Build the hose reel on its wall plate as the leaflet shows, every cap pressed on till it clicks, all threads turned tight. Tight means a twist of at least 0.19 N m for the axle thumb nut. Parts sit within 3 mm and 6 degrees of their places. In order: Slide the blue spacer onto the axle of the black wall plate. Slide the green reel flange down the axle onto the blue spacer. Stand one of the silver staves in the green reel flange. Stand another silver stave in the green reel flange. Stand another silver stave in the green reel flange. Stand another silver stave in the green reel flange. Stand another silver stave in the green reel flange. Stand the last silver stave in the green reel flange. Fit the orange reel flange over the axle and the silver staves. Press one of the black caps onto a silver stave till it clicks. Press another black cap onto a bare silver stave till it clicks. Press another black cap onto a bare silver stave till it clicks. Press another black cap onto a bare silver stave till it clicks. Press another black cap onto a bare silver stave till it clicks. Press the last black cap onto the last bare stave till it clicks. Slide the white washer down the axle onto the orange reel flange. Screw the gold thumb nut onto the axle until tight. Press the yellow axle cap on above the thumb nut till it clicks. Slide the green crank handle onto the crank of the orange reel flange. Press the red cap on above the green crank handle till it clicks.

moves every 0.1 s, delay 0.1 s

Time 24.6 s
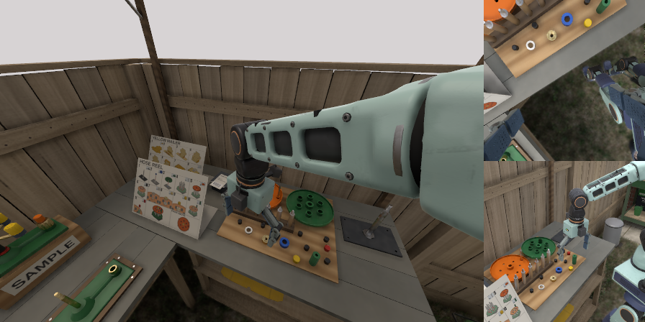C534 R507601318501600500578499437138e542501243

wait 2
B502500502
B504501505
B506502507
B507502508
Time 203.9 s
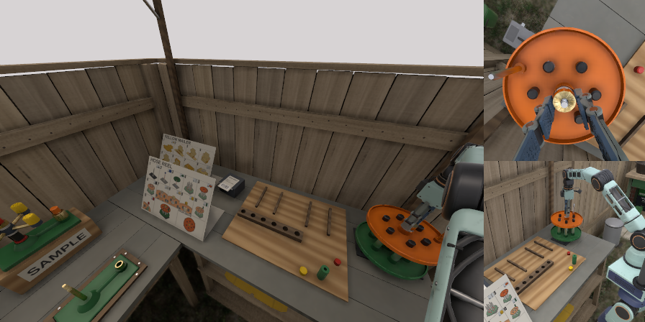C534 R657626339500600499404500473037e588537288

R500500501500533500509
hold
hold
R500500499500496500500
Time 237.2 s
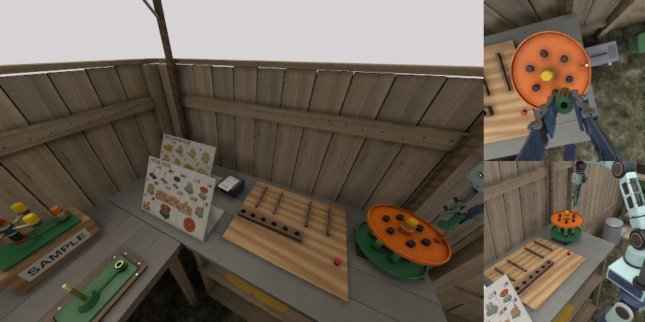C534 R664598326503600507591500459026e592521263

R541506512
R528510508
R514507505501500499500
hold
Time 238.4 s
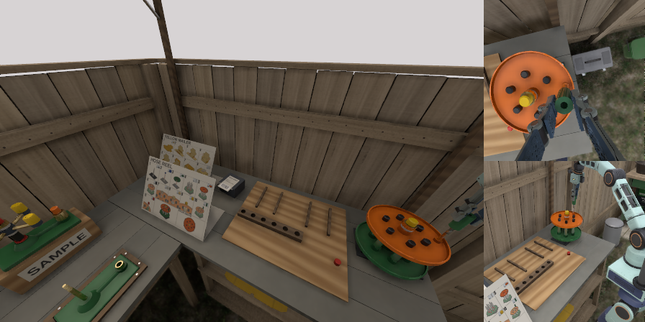C534 R679606329504600506591499459026e606538271

R500527500
R501526500
R501526500
R501526501
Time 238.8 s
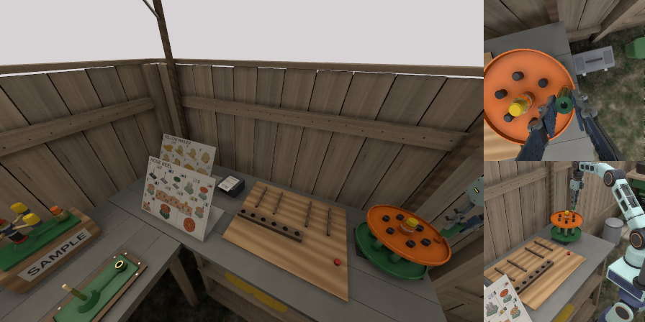C534 R679618329504600506591499459026e606539271

R500516500
hold
hold
R500499500
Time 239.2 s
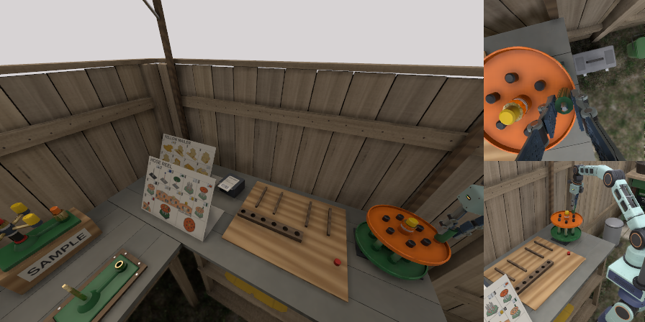C534 R679623329504600506591499459026e607540271

hold
R500500500500500500516
hold
hold
hold
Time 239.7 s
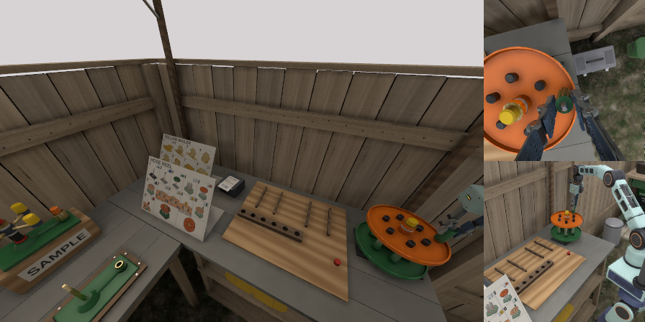C534 R679623329504600506591499459033e607540271

hold
hold
R499485499
R498469498
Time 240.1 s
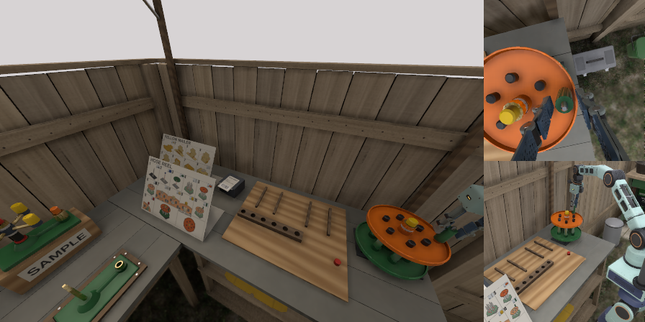C534 R679623329504600506591499459042e607540271

R496455497
R492450497499500501497
R483449497
R472456497
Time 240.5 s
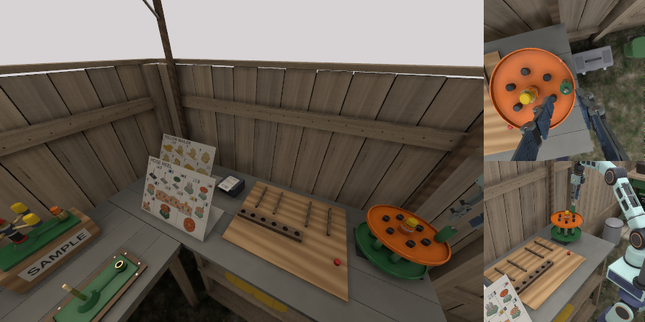C534 R677603328504600506591499459039e604536270

R459473497
R450494498
R447514499
R450525499
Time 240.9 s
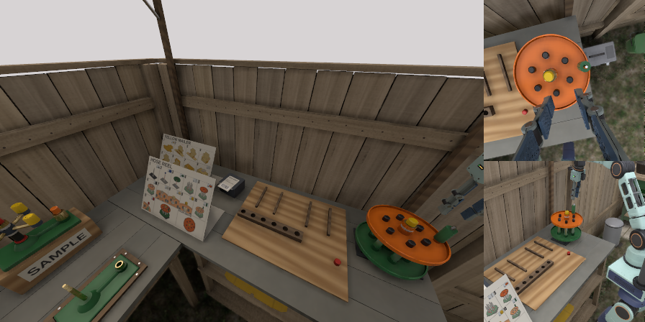C534 R659595327504600506591499459039e592522264

R453532499
R455535499
R457537499
R458538499
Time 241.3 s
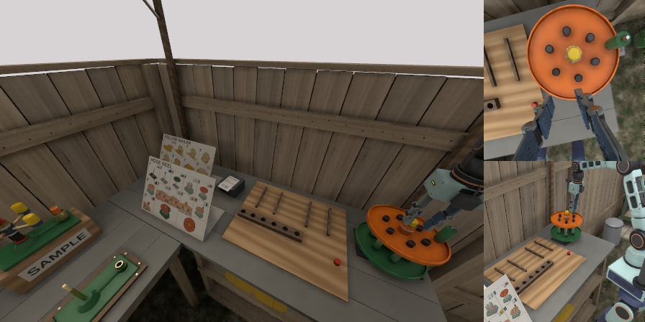C534 R638609326504600506591498459039e580513259

R458540499
R460539500499500501500
R460541500
R463542500500500501500
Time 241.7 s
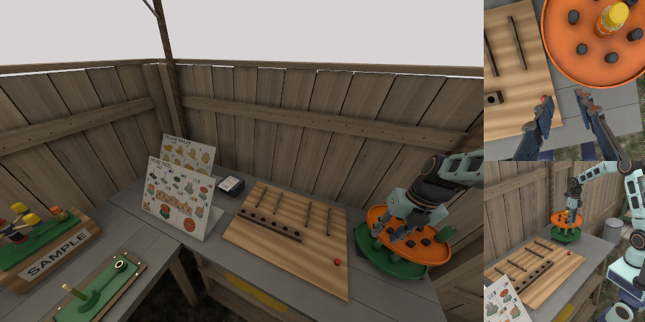C534 R620626326504600505591499459039e574511260

R464544499
R466545499500500501500
R470548500
R476549500
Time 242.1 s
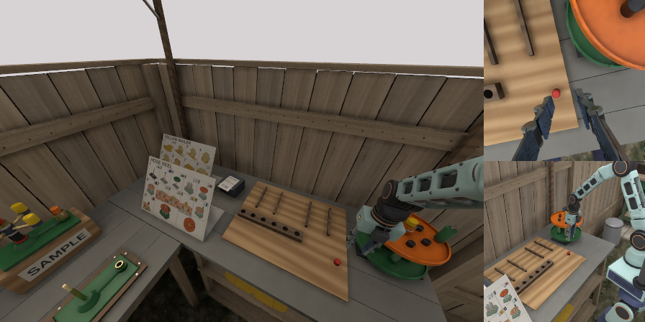C534 R605645325503600505591499459039e573513265

R484544500
R492534500
R498518500
hold
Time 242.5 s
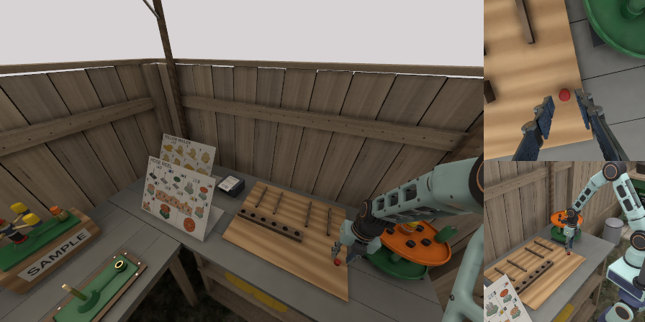C534 R599662325503600505591500459039e575519275

hold
hold
R499504500
R499509499
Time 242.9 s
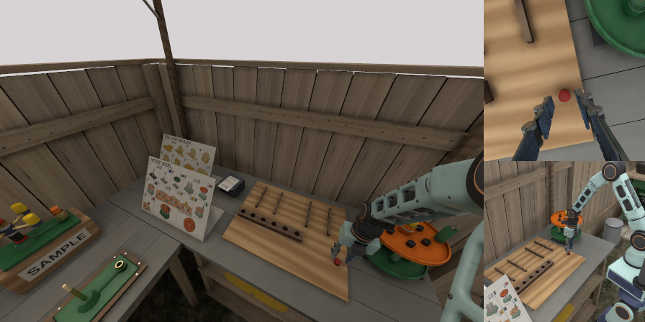C534 R599663325503600505591500459039e576520276

R500516499
R500518500
R500512501
R500504500
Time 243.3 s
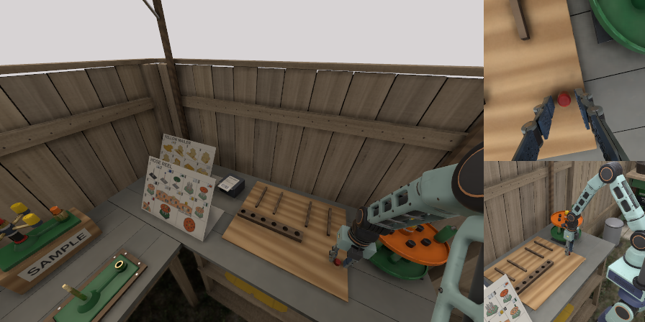C534 R599669325502600505591500459039e577523279

hold
R500500500500500500461
hold
hold
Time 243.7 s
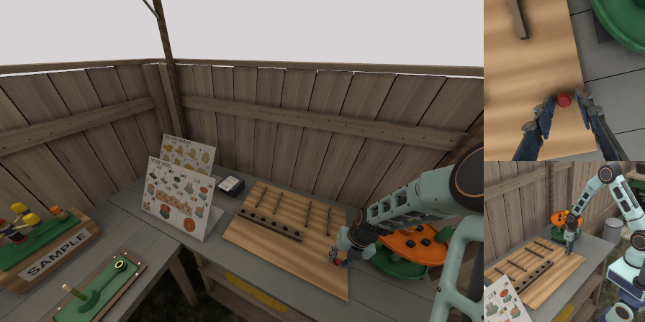C534 R599670325503600505591500459037e578524280

hold
hold
hold
hold
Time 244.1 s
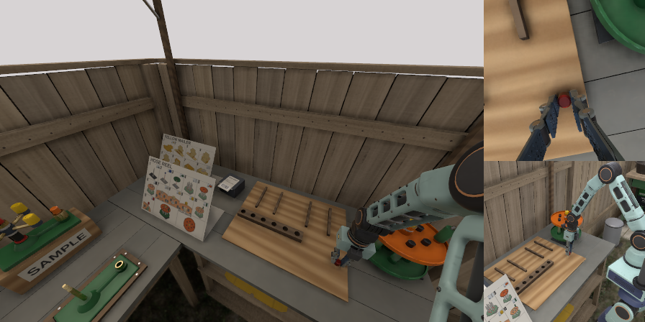C534 R599670325503600505591500459022e578524280

hold
R501484500
R504467500
R510454500
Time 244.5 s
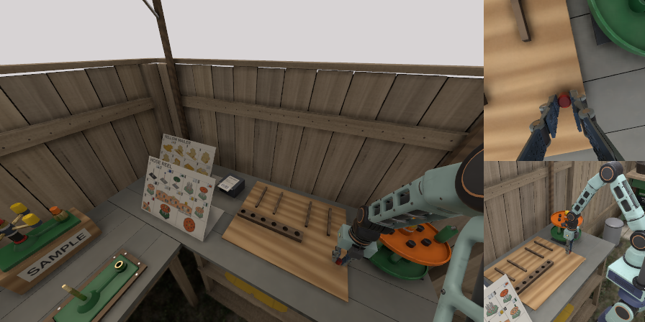C535 R599665325503600505591500459022e577522278

R517450501
R525449501
R530452502
R535456503
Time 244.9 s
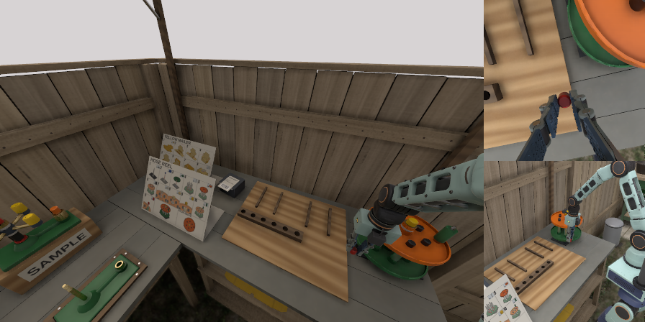C534 R608644326503600505591500459022e574514267

R540459503
R544463503
R546466503
R547468503
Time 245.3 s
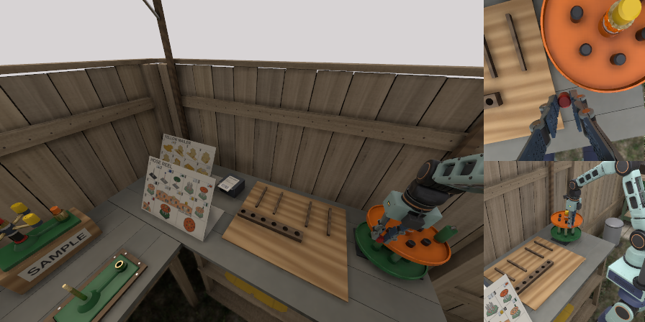C534 R625626327502600505591500459022e577512262

R547469503
R549470504501500499500
R550473504
R551476504
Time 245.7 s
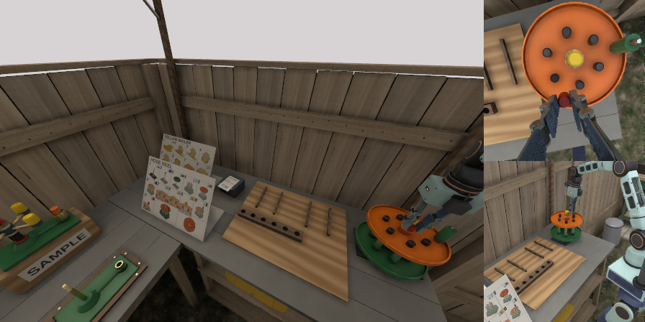C534 R646613329502600505591500459022e584517263

R553479504
R555486504
R555495504
R546505504
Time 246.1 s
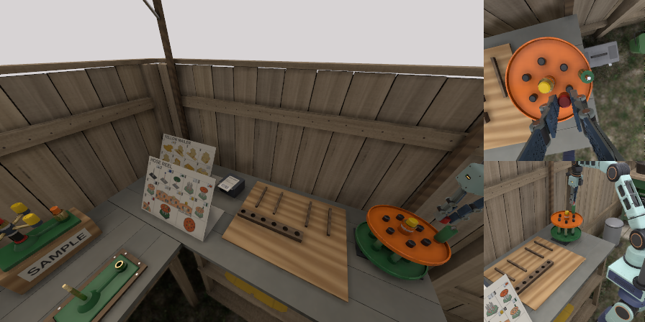C534 R669605330502600505591500459022e598528268

R532511503
R517508502501500499500
hold
hold
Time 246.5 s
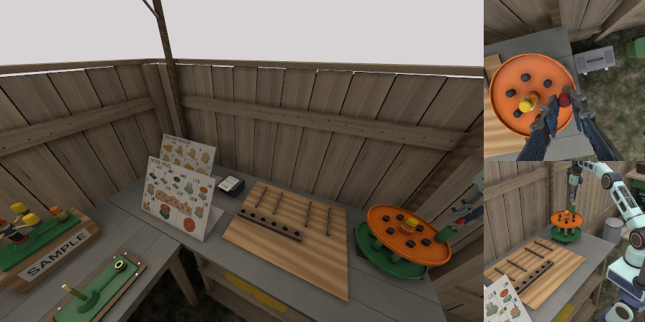C534 R680608331502600506591500459022e608544273

hold
hold
hold
R498503496499500500500
R497507492498500500500
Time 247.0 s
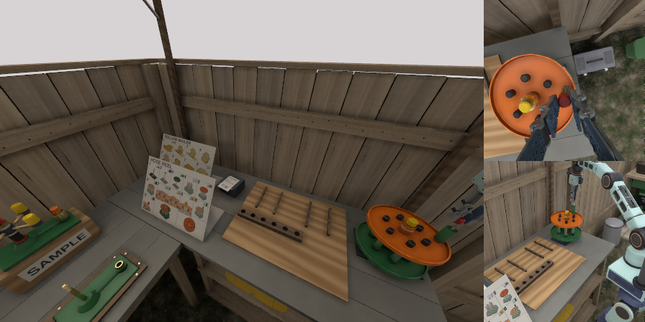C534 R680608331503600506591500459022e608543273

R497512493498500499500
R499516497
R500516500
R501513501
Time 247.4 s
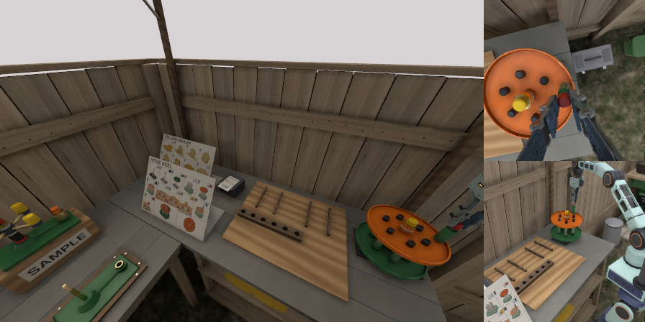C534 R679613329504600504591498459022e607540272

R500511501
R500515501
R499519501
R499522501
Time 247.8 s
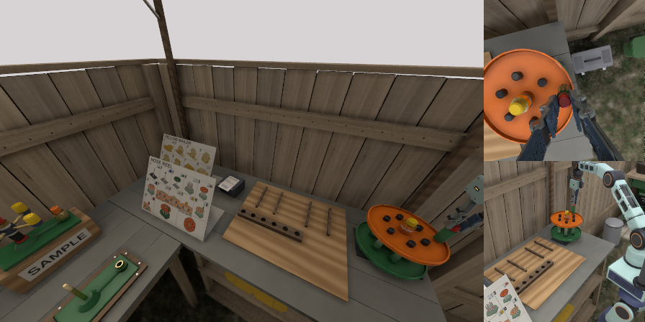C534 R680615329505600505591498459022e608540272

R499523501499500502500
hold
hold
hold
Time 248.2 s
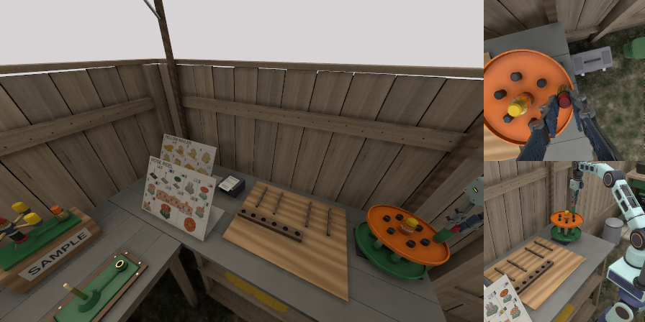C534 R680616330505600505591497459022e608540272

R499510501
R499501501499500502515
R499499501499500502500
hold
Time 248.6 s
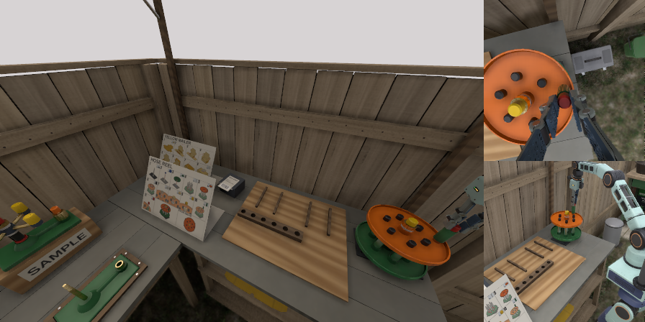C534 R680616329504600505591498459024e607540272

hold
hold
hold
R497486498
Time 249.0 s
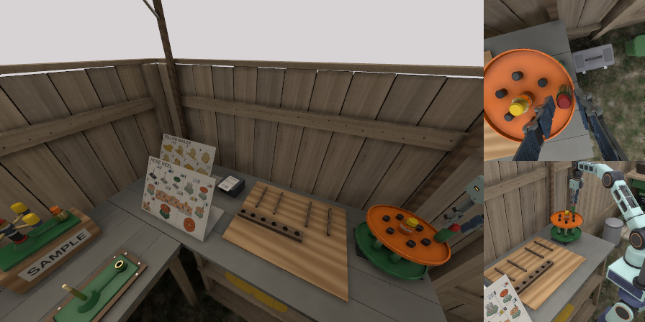C534 R679616329503600504591499459037e608541272

R492472494499500500540
R481465485499500501540
R470470477498500502540
R463474471498500501540
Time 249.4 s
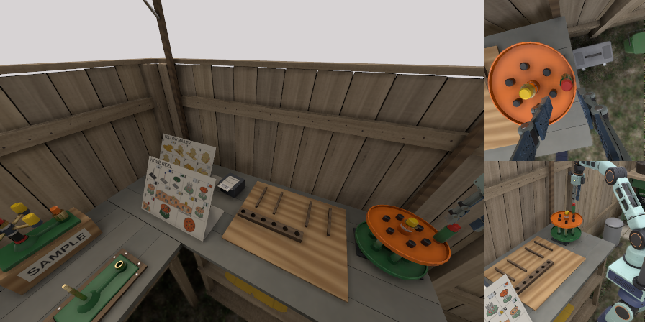C535 R674605325502600503591499459053e604535269

R461480471498500501540
R467489475498500502540
R477498482498500502537
R489502492
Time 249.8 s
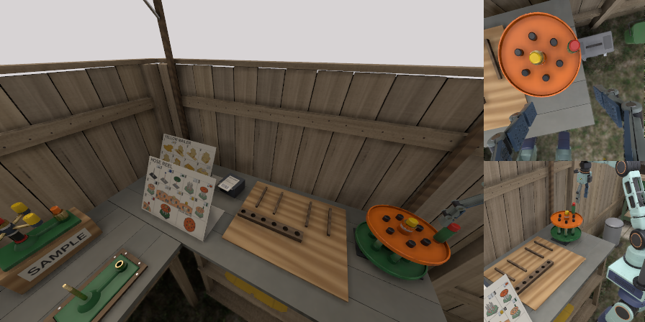C534 R659597313501600501591499459109e590518259

R496501498
hold
hold
hold
